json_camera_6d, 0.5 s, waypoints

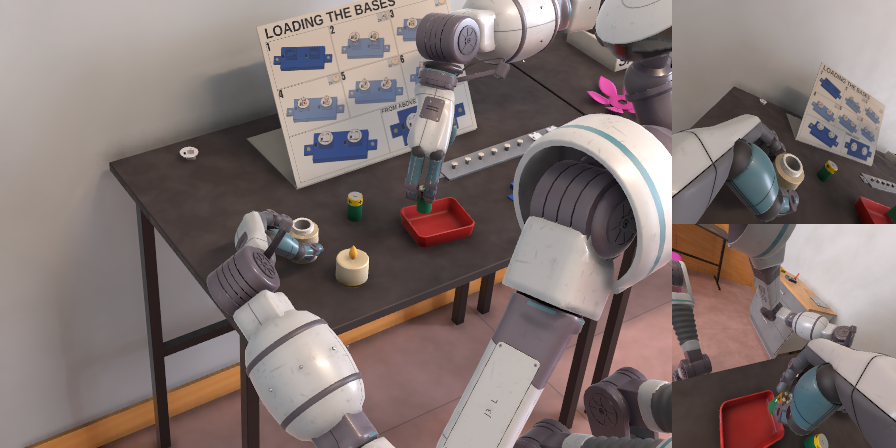R 157 -64 1907, -5 79 62, -34 57 -75, 15, tips 21 42 152, 30 77 154, 6 78 154. L -60 26 1890, 65 7 76, 64 48 -59, 47, tips 22 -25 153, 30 -92 155, 6 -94 155. Camera 1214, 4 -79 -61
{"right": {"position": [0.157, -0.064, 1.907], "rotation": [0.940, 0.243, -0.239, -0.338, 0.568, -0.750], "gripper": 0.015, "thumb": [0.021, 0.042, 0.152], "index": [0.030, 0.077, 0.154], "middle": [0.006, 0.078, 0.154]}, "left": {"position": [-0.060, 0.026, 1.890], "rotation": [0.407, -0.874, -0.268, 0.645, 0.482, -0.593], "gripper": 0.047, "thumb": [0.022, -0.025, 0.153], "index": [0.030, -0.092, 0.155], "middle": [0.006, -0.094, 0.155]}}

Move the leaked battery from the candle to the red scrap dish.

{"right": {"position": [0.183, -0.061, 1.918], "rotation": [0.939, 0.238, -0.250, -0.343, 0.566, -0.750], "gripper": 0.001, "thumb": [0.024, 0.064, 0.144], "index": [0.029, 0.061, 0.148], "middle": [0.006, 0.070, 0.151]}, "left": {"position": [-0.060, 0.026, 1.891], "rotation": [0.405, -0.875, -0.265, 0.643, 0.479, -0.597], "gripper": 0.033, "thumb": [0.025, -0.054, 0.145], "index": [0.029, -0.075, 0.151], "middle": [0.006, -0.085, 0.152]}}
